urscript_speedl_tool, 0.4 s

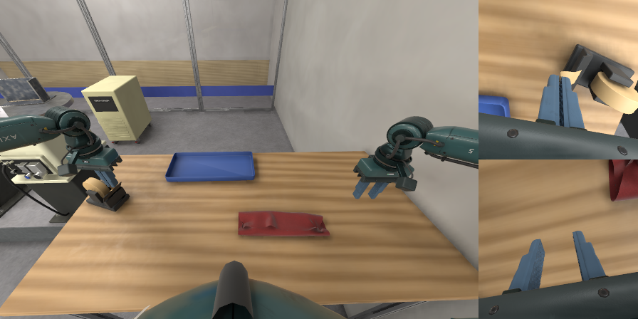R 372 410 325, 0 100 -1, -100 0 0, 36. L -393 402 362, 0 100 0, -100 0 10, 2. Base. Camera 527, 0 65 76, 100 0 0

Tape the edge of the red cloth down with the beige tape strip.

speedl(in_tool([0.000, 0.000, 0.000, 0.00, 0.00, 0.00]), a=5) # right
rq_move(172) # right
speedl(in_tool([-0.013, 0.063, -0.049, 0.00, 0.00, 0.00]), a=5) # left
rq_move(255) # left
set_base([0.000, 0.000, 0.000])
